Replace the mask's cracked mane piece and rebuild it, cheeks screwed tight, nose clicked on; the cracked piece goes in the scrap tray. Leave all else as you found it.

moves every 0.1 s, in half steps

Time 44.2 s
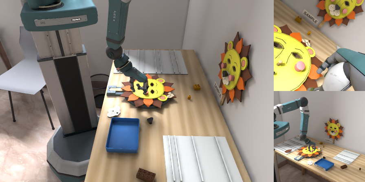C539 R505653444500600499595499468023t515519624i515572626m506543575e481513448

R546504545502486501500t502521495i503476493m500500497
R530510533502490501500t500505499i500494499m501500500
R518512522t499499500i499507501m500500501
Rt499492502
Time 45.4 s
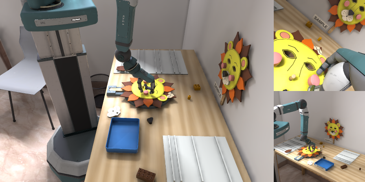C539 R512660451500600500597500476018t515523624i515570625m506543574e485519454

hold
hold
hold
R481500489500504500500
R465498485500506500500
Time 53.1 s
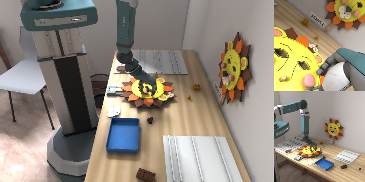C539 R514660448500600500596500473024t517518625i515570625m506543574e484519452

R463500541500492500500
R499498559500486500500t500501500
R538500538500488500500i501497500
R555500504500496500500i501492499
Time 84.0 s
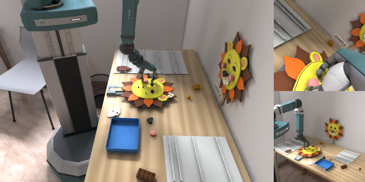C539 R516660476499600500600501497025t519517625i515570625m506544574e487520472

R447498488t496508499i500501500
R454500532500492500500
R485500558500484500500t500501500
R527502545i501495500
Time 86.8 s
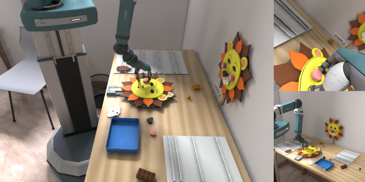C539 R509660479500600500600500500021t514524624i514577626m506544574e487520475

R555500513i501491499
R546498468500508500500i500496500
R513500441500514500500i500499500
R473498455501512498500i500501500
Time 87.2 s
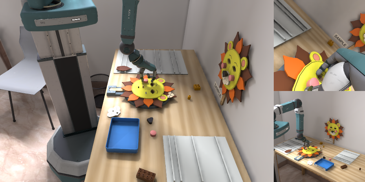C539 R516660475499600500600501497025t519517625i515569625m506544574e487519472

R447500488501504498500t495508499
R453500533500492500500
R485500558500484500500t500501500
R527500545500488500500
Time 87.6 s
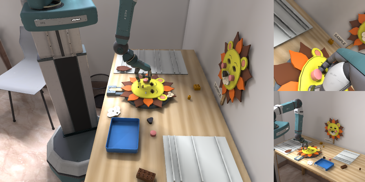C539 R509660479500600500600500500021t514524624i514578626m506544574e487520475

R550500517t501499500i502491499
R530498487500502500500i500496500
R491500472500506500500i500499500
R480500479500506500500
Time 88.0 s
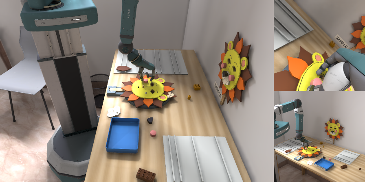C539 R514660478500600500600500500019t516522625i515570625m506544574e487519474

R489500491
hold
hold
R486500485500504500500
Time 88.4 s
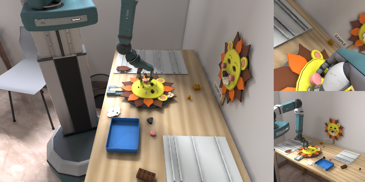C539 R513660477500600500600500499019t515523624i515570625m506544574e487520474

R472500477500506500500
R476500509500498500500
R496500548500488500500
R530500545500488500500
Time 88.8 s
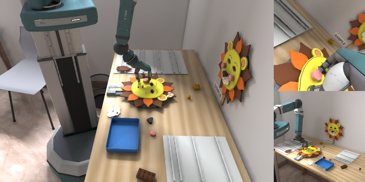C539 R509660479500600500600500500022t515523624i514576626m506544574e487520475

R554500515500496500500i501492499
R546498468500508500500i500497500
R515498442500514500500i500499500
R473498455500512500500i500501500
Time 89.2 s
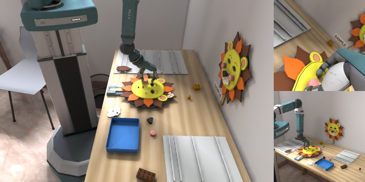C539 R516660477499600500600501499025t521517625i515569625m506544574e487519472

R447500488500504500500t494509499
R454500532500492500500
R485500558498484499500t500501500
R527500545500488500500
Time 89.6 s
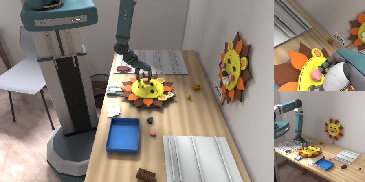C539 R510660479500600500600500500021t515524624i514577626m506544574e487520475

R554500515i501492499
R546498471500508500500i500497500
R514500443500514500500i500499500
R473500455501512498500t496505499
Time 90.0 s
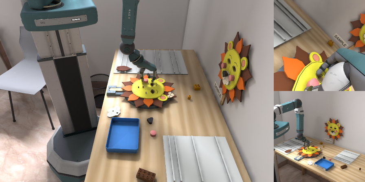C539 R516660477499600500600501499025t521516625i515570625m506544574e487519472

R448500486501504498500t494510499
R454500532500492500500t498505499
R485498558500484500500t500501500
R527500545499486502500
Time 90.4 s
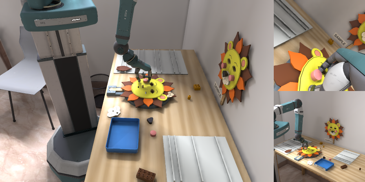C539 R510660479500600500600500500020t515525624i514576626m506544574e487520475

R554500515499496502500i501493499
R545500470500508500500t500499500
R513500441500516500500i500499500
R473500455
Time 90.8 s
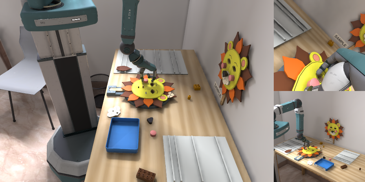C539 R516660476499600500600501497026t520516625i515570625m506544574e487519472

R447500488t494509499
R454500532500492500500t498505499
R485498558500484500500t500501500
R527500545500488500500
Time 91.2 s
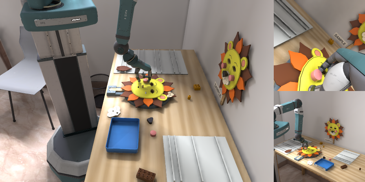C539 R509660479500600500600500500021t514524624i514576626m506544574e487520475

R554500515500496500500i501493499
R547500469500508500500
R515500442500514500500i500499500
R473498455501512498500t496505499i500501500
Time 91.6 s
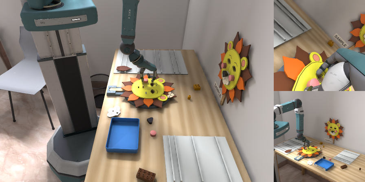C539 R516660476499600500600501497026t520515625i515570625m506544574e487519472

R448500486501504498500t494510498
R454500532500492500500t498505499
R485500558500484500500t500501500
R527500545i501496500
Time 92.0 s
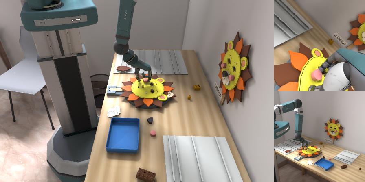C539 R510660479500600500600500500021t514524624i514576626m506544574e487520475

R555500513i501492500
R546498468500508500500i500497500
R513500441500514500500
R473500455i500501500
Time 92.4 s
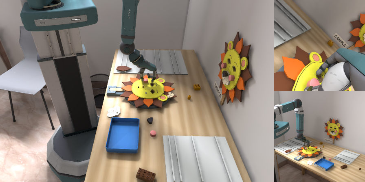C539 R516660476499600500600501497026t520516625i515570625m506544574e487519472

R447500488t494509499
R454500532500492500500
R485500558500484500500t500501500
R527500545
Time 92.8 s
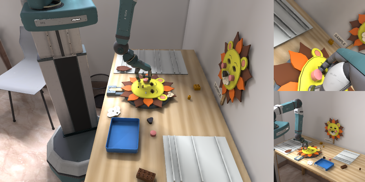C539 R510660479500600500600500501021t514524624i514576626m506544574e487520475

R555500513500498500500i501492499
R546498468500508500500i500497499
R513500441500514500500i500499500
R473500455500512500500
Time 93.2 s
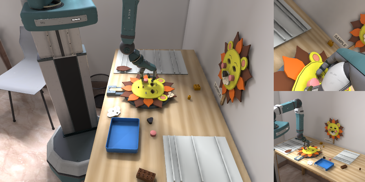C539 R516660476499600500600501497026t520516625i515570625m506544574e487519472

R447500488501504498500t494509499
R454500532500492500500
R485500558500484500500t500501500
R527500545
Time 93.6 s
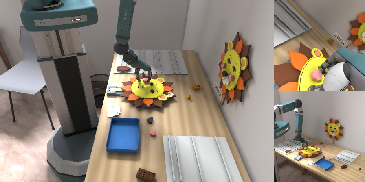C539 R510660479500600500600500500020t514524624i515576626m506544574e487520475

R555500513t501499500i501493499
R546500468500508500500i500498500
R513500441500514500500
R473498455
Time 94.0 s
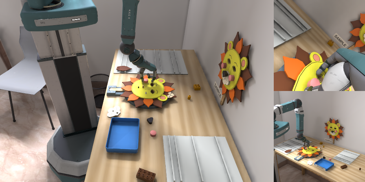C539 R516660475499600500600501497026t518516625i515570626m506544574e487519472

R447500488t496509499
R453500533500492500500
R485500558500486500500t500501500
R527500545500488500500
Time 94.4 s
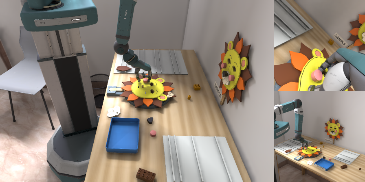C539 R510660479500600500600500501021t515524624i515576626m506544574e487520475

R553502512500496500500i501493499
R547500467500508500500i500498499
R513500441500516500500
R473498455i500501500
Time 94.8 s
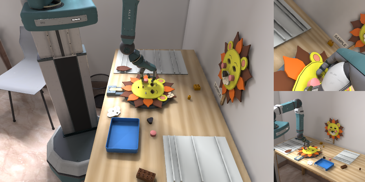C539 R516660475499600500600501497026t519516625i515570625m506544574e487520472

R447500488t495509499
R454500532500492500500t499504499
R485498558500484500500t500501500
R527500545
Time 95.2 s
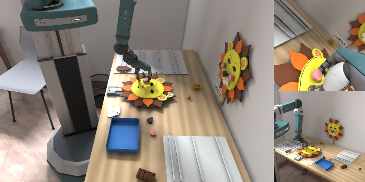C539 R509660479500600500600500501021t515524624i515576626m506544574e487520475

R555500513i500493499
R547500469500508500500
R513500441500516500500i500499500
R471500454
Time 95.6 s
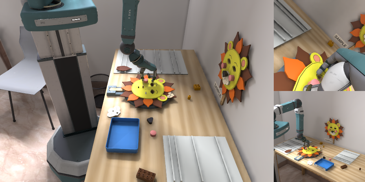C539 R516660476499600500600501497025t526517625i515570625m506544574e487520472

R446498485
R454500532500492500500t495505499
R487500559500484500500t499501500
R529500546
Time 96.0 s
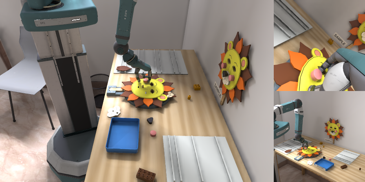C539 R510660479500600500600500500021t514524624i514576626m506544574e487520475

R550500517i502493499
R529496486500504500500i500497500
R491494472500506500500i500499500
R480494479500506500500
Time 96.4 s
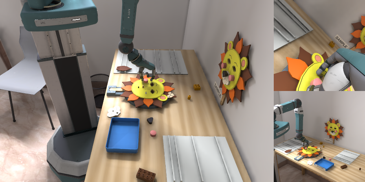C539 R514660478500600500600500500020t516522625i515570625m506544574e487519474

hold
hold
hold
Rt500506500i500495500
